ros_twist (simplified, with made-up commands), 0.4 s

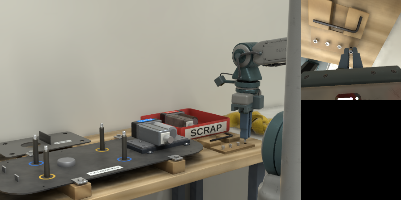R 544 -292 836, 0 1 -100, 47 -88 0, 8. Camera -496 608 1192, 85 -49 -19, -49 -87 0

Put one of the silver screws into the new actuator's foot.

twist: {linear: {x: 0.006, y: 0.071, z: 0.099}, angular: {x: 0.01, y: 0.02, z: 1.89}}
gripper: {position: 0.000}
